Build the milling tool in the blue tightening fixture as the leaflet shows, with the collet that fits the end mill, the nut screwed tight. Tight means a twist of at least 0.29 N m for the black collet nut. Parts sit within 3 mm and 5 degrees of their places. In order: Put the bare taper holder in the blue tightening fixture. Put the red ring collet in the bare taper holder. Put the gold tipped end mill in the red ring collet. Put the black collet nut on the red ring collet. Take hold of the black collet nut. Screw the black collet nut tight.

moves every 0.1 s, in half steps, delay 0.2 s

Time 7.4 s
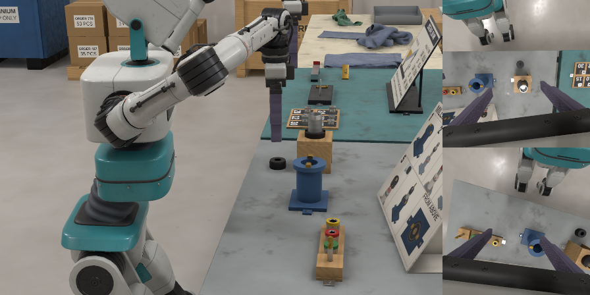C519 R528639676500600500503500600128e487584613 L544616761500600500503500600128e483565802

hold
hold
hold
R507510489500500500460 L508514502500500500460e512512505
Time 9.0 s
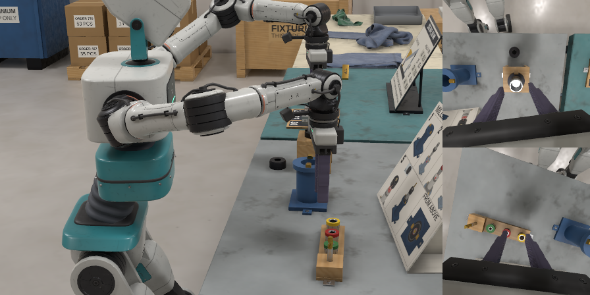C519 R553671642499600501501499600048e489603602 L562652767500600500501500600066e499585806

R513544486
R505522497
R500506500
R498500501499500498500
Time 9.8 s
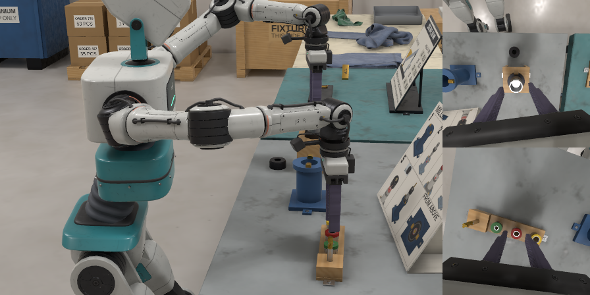C519 R557683635500600500501500600048e491610602 L562652767500600500501500600066e498585807

L500544500
L500552500
L500544500
L500528500
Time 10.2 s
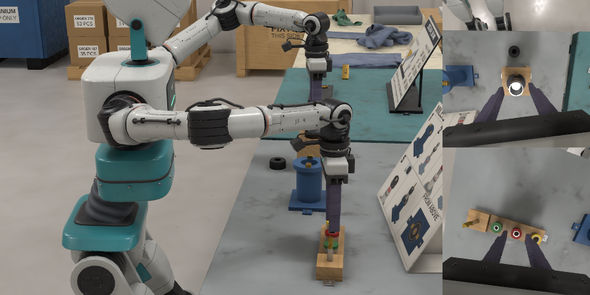C519 R557683635500600500501500600048e491610602 L562659767500600500501500600066e499588808

L500512500
hold
hold
L500500500500500500460
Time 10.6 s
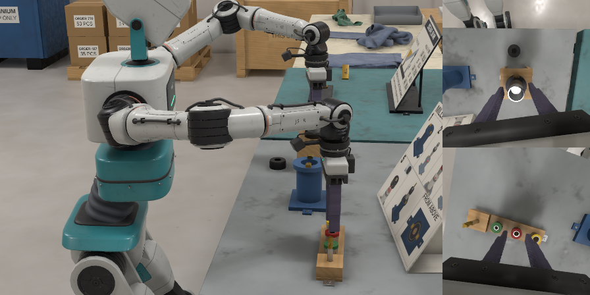C519 R557683635500600500501500600048e491610602 L562664767500600500501500600066e500590809

L500500500500500500460
L500500500500500500460
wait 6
L500500500500500500460
L500500500500500500490
L500500500500500500490
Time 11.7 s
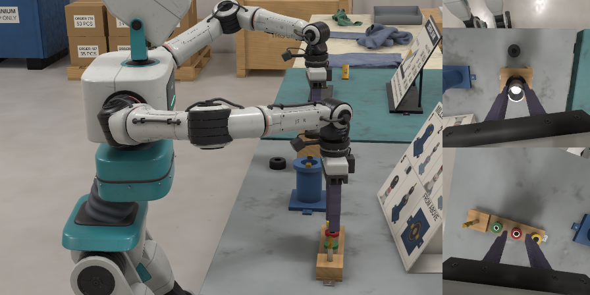C519 R557683635500600500501500600048e491610602 L562664767500600500501500600039e500590809

L500500500500500500490
hold
Le504514507
Le507524512
L500490500500496500500
R500500500 L500472500500488500500
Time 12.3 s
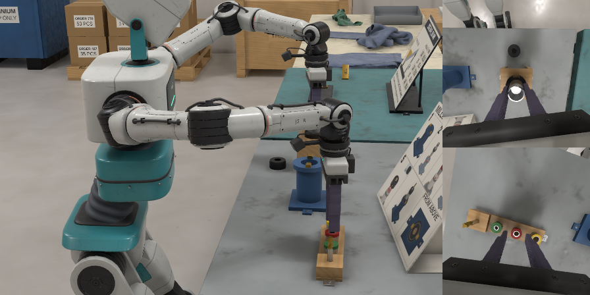C519 R557683635500600500501500600048e491610602 L562664767500600500501500600039e501591809

L500444500500476500500
L501418497499468498500
L500402496499464498500
L499402498501464497500
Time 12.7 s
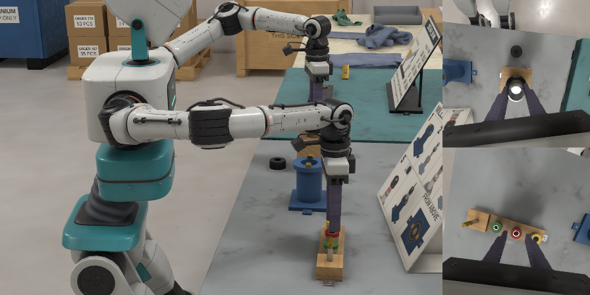C519 R558683635500600500501500600048e491610602 L562658767499600500488500599039e501592810

L499412494501464497500
L497424490500462500500
L494438473500462500500
L491454457501464497500
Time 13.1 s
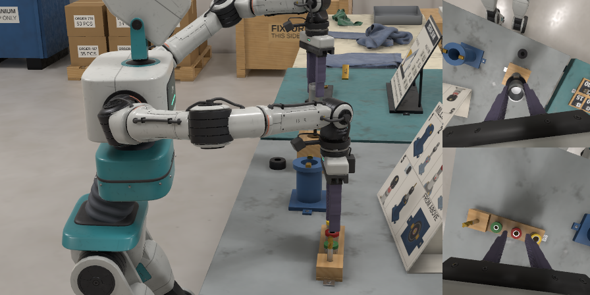C519 R557683635500600500501500600048e491610602 L562640766500600500461500592039e499585805

L488472438499464498500e498478460
L486484427499462498500e500482456
L485490421500464500500e500486452
L483492422500464500500e502488448
